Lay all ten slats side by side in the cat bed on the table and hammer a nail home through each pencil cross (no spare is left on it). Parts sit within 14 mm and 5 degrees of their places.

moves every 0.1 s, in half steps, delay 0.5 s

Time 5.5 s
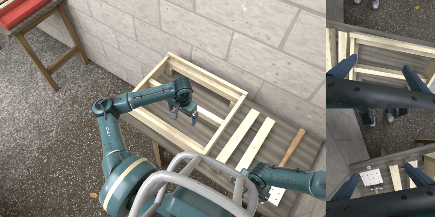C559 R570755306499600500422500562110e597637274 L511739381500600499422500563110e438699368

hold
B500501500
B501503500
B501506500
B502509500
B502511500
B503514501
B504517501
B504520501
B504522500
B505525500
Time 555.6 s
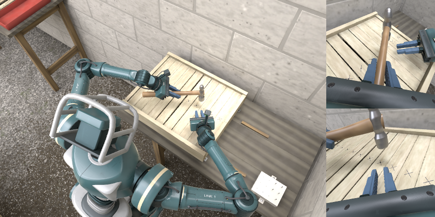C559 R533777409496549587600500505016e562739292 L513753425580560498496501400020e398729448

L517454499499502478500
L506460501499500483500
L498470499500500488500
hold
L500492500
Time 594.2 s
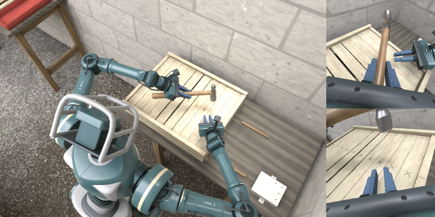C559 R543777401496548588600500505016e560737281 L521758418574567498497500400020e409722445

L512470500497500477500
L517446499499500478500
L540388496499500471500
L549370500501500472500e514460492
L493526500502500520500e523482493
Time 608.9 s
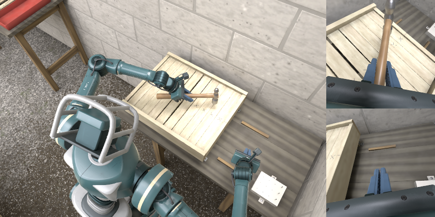C559 R583780362532563571590503457003e545734252 L525768423566575498496500400021e416721444

R446498593505472499500e540498580
R449504595505474499500e536500587
R455510590505476499500
R461512575505478499500
R473520552504484498500
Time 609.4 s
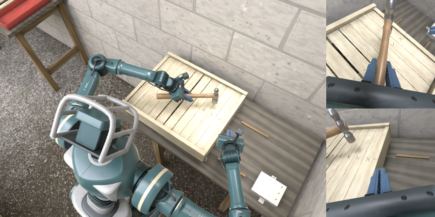C559 R564774384513559580598503481003e555735267 L525768423566575498496500400021e416721444

R486530527
R494528510
R499514502
hold
hold
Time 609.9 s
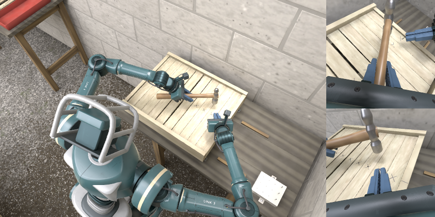C559 R552776407496555584600502504003e561736288 L525768423566575498496500400021e416721444

R500500500
Le502512501
Le501538505
Le503562507
Le503586507
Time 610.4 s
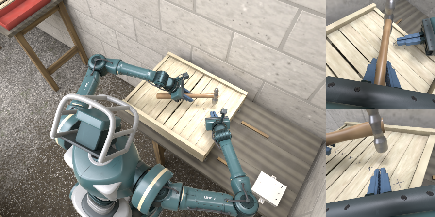C559 R551781409495554584600501505003e562738289 L525768423566575498496500400021e416721444

Le506600506
L498498499
Le506608506
L499498502
Le507610504
L499498502499498497500
Le507610504
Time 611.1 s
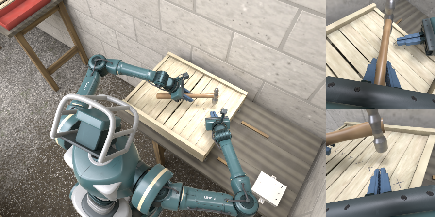C559 R551781409495554584600501505003e562738289 L525768423566575498496500400021e416722444

Le507610504
Le507610504
Le507610504
Le507610504
Le507610504
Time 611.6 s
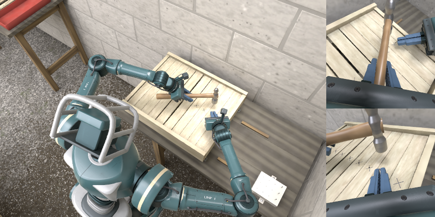C559 R551781409495554584600501505003e562738289 L524768423566575498497500400021e415722444

Le507610504
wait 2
R499506497
R500512496
R500514496
R499510497
R500510500
R500510500
R500514500
R499518502
R499518502497500501508
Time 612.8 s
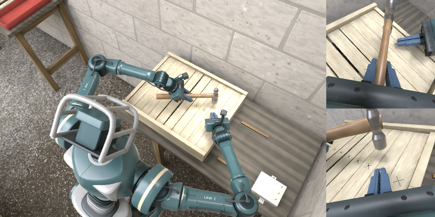C559 R551783408495554584600501505003e562738289 L524768423566575498497500400021e415722444

R499512502499500502508
R500510500
hold
hold
hold
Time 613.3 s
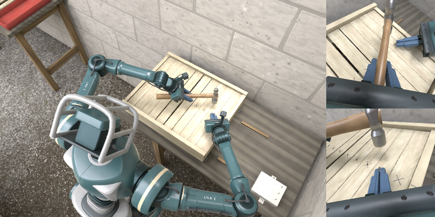C559 R551785409495554584600501506002e562739289 L524768423566575498497500400021e415722444

hold
R500508500497500501492
R500504500496500500500
R502504501487500499500
R501504503478500498500
R499502502475500499500
R499504502475500499500
R500506500484500500500
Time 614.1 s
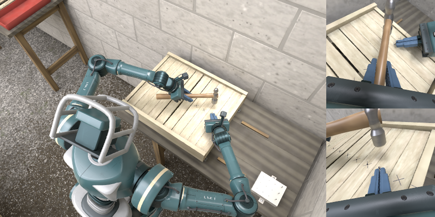C559 R551785409494553584600502506001e562739289 L524768423566575498497500400021e415722444

R500508500
hold
hold
L501492463521500501500
L502484431537500501500
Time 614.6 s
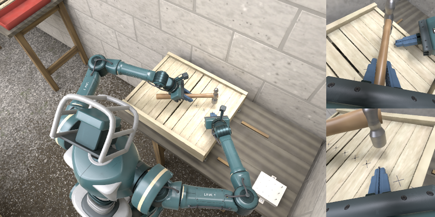C559 R551785409495568573600502505000e562736295 L524768423566575498497500400021e415722444

L509462440531502500500
L507462481
L486532503
L465604504e479550520
L471578501e486532512
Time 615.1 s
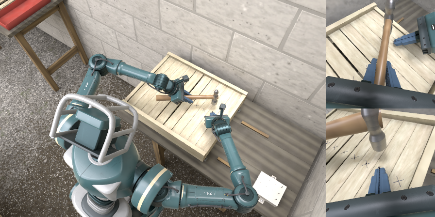C559 R551785409495568573600502505000e562736295 L524767416565576509497513401021e420717441

L497496505497500498500e495498501
L514460534479502504500e489496503
L522456565466500503500
L518466555473498495500
L508484521
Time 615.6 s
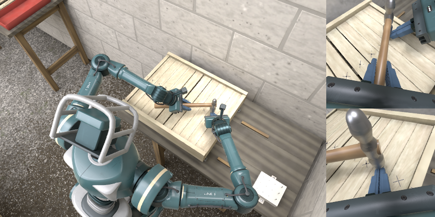C559 R551785409495568573600502505001e562736295 L521776414566574512498518402021e419720442

hold
L500496500499500497500
hold
hold
hold
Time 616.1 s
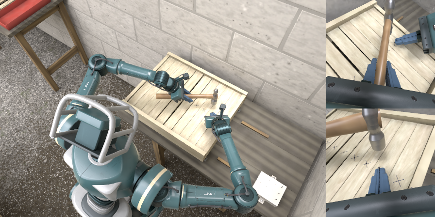C559 R551785409495568573600502505000e562736295 L524769423564577498497500400021e416721443

hold
L503492464521500496500
L506484433537500497500
L510462441530502497500
L508462479511502497500
L486532503
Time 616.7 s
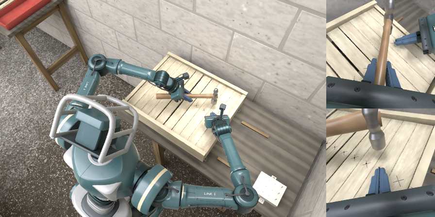C559 R551785409495568573600502505000e562736295 L524768423564577498497499400021e416721443

L465606504e481548519
L471580501e488532512
L499490497
L523424497
L532408498
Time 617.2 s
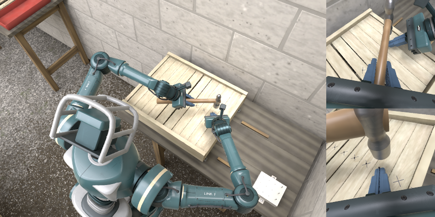C559 R551785409495568573600502505000e563736295 L524766414565575512497518402021e421714440

L506490501
L468594502e485546517
L470582503e487536513
L497498505497500498500e495500501
L514460534481502505500e486494503
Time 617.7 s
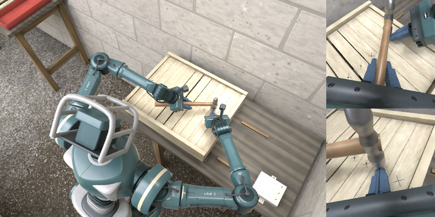C559 R551785409495568573600502505000e563736295 L525764414564576511496518402021e422712439

L521456566466500503500
L517466557472498497500
hold
L502496501
hold
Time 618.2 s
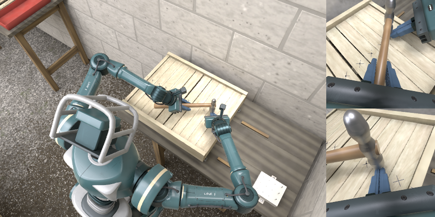C559 R551785409495568573600502505000e563736295 L522772416564577507496512401021e419717442

hold
hold
L501496503
hold
hold
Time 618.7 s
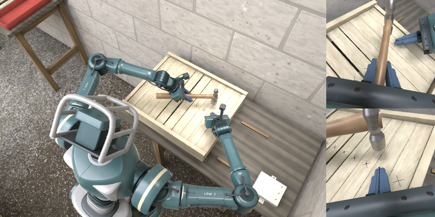C559 R551785409495568573600502505000e562736295 L524769423564577498497500400021e416719443

hold
L503492464519500495500
L506482433536500494500
L514452438529502494500
L514446478
L487528502e496506502
L460616504499500497500
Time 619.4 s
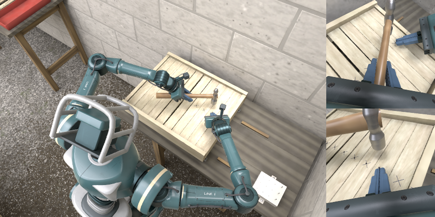C559 R551785409495568573600502505000e562736295 L524768422564577502498505400021e417717442

L467592501
L498494499
L527414498501502503500
L536392498501500503500
L504488500
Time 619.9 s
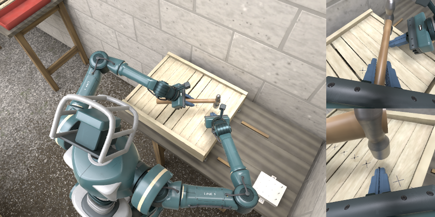C559 R551785409495568573600502505000e562736295 L522773414566575512497518402021e420715441

L466608503e486548519
L466598503e484542518
L495504504497502498500
L514462534479502504500
L521456566464500502500
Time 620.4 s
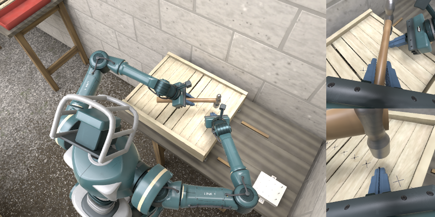C559 R551785409495568574600502505000e563736295 L525763414565575512497518402021e422710439

L517466557472498497500
L507484523
hold
hold
hold
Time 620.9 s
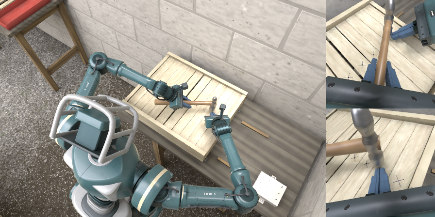C559 R551785409495568573600502505000e562736295 L523770421563578500496504400021e417716442

L500498500500500496500
R500506500
R500502500
R498500499497500501516
hold
hold
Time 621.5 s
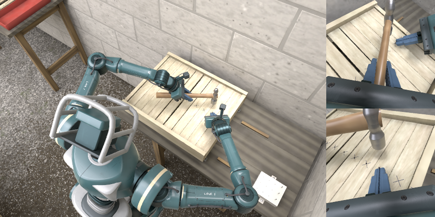C559 R551785409495568573600502505000e563736295 L524768424564577497496500400021e416717443

R500498500
hold
hold
R501496491501500498500
R501490475503500499500
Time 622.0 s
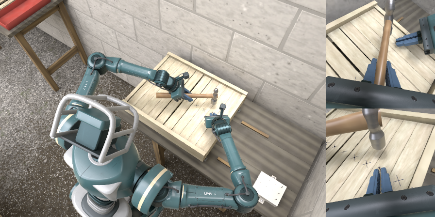C559 R551785409495569573600502505015e563736295 L524768424564577498496500400021e416717443

R503482460512500500500
R505474449523500500500
R504472447531500500500
R505472449532500498500
R503478464524500498500
R500490484
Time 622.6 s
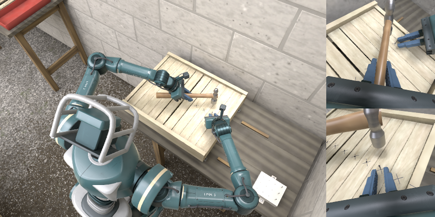C559 R551784406495567574600502505017e562736289 L524768424564577498496500400021e416717443

hold
hold
R500500500
L501496491503500495500
L503494445519500495500
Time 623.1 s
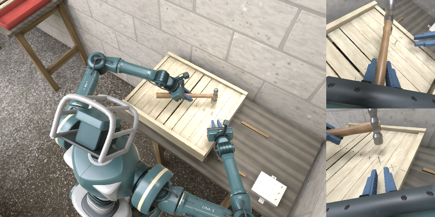C559 R553777394496548587600499505017e557736272 L524768424564577498496500400021e416717443

L507480404535500493500
L523432409529504483500
L526410453511504478500
L487520506500496512500e511496493
L443648533500490547500e524528498
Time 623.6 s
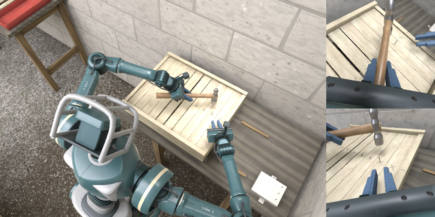C559 R552777394496549587600499505017e557736272 L524768423565576500497502400021e418715442

L454626526500494531500
L491522504500502488500
L509468494499506478500
L517454492500504481500
L535406481499504478500
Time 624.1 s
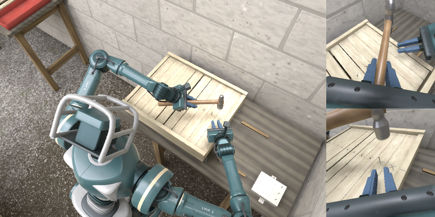C559 R552777394496548587600499505017e557737272 L524767410563577512497518402021e425709437

L543378475500504477500e503458483
L498496499501498510500e516482486
L448636527500492547500
L452628529500494531500
L491520506500502488500
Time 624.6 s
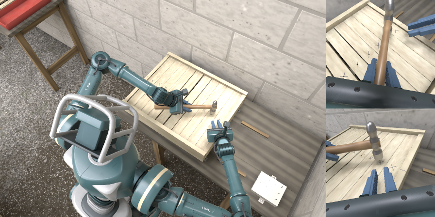C559 R553777394496549587600499505017e557737272 L523770411566575512497518402021e422710438

L510470492499504478500
L513466501497502482500
L513470543480502490500
L515468584464502497500
L509474573472498497500
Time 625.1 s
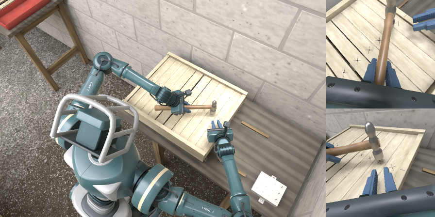C559 R553777394496549587600499505017e557737272 L521777412558581513497518402021e424712438

L504484528
hold
L501494498500500496500
hold
hold
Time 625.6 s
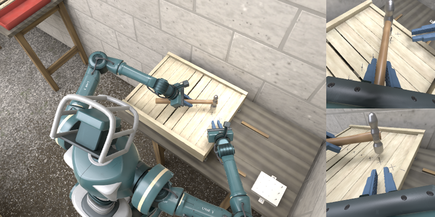C559 R552777394496549587600499505017e557737272 L524769422564577498496501400021e416716442

L502494454
L506480417500500493500
L529416429500502477500e513456482
L537382473499502474500e502456485
L486530501501500522500
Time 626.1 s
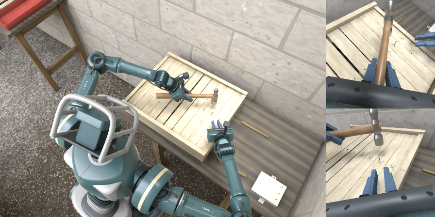C559 R553777394496549587600499505017e557737272 L525768423565576498497500400020e416716442

L425706504501500571500
L442660502499500551500
L496496500499500497500
L517432499501500472500
L515454498500500469500e475488506
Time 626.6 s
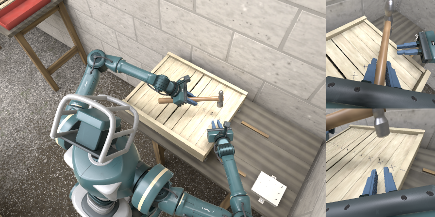C559 R552777394496549587600499505017e557736272 L529754412572569497496500400021e420709439

L513468498498502476500
L517448499499502478500
L536394498500500469500
L542382500501500472500
L487542502501500522500e524500491
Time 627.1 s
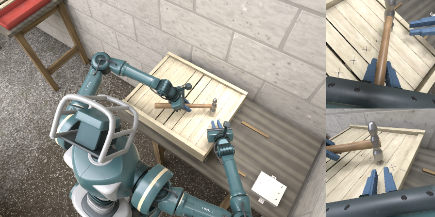C559 R552777394496549587600499505017e557737272 L522772412559581498497500400021e420713440

L428710503501498571500e552540492
L440662503499498551500
L494496499499500497500
L515432498501502472500
L515456498501502472500
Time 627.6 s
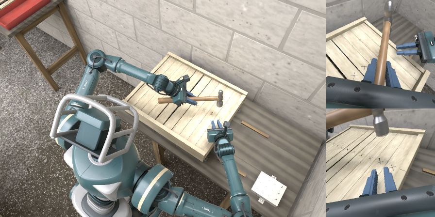C559 R552777394496549587600499505017e557736272 L529753412573568497496500400021e420709439

L514468499500500477500
L517448499499500478500
L536394498499500471500e489474495
L542382500499500471500e496468491
L488538500501500522500e523504493
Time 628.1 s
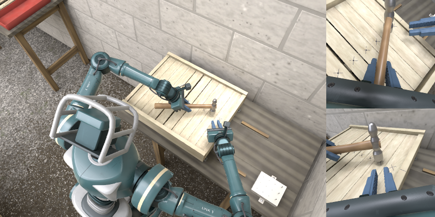C559 R552777394496548587600499505017e557737272 L522772412560580498497500400021e420713440

L426710502501500571500e550546495
L440662503499500551500
L496496500499500497500
L517434499501502472500
L515458498501502472500
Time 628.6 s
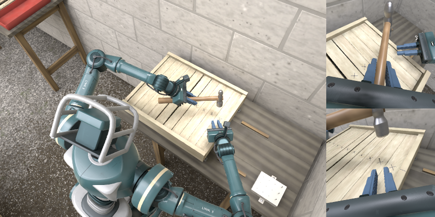C559 R553777394496548587600499505017e557736272 L530754412574568498497500400020e420709439

L513468498499500478500
L517448499498500480500
L536394498500500469500e489474495
L542382500500500469500
L488538500502500520500
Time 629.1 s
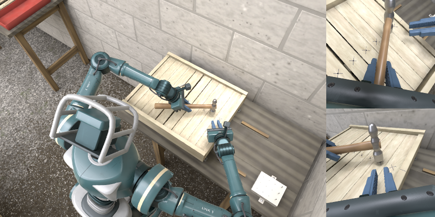C559 R552777394496548587600499505017e557737272 L523772412561579498497500400021e420713440

L425710504501500571500e547544496
L438666502499500548500
L491504499499500490500
L518430497500500469500
L523440497501500472500
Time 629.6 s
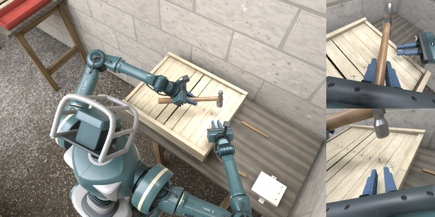C559 R552777394496549587600499505017e557736272 L530754412574567498497500400020e420710439

L514458499500502481500
L502464501499502486500
L496476500499500490500
L498488499
hold
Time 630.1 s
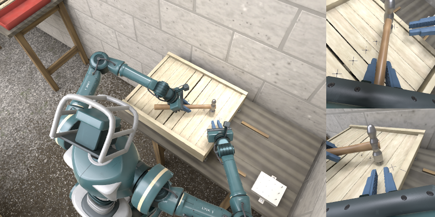C559 R552777394496549587600499505017e557736272 L523772412563577498497500400021e420713440

hold
L533424499501500479500e505480491
L552388499499500474500e511470486
L497534501501500522500e530502490
L430712504501500571500e553546494
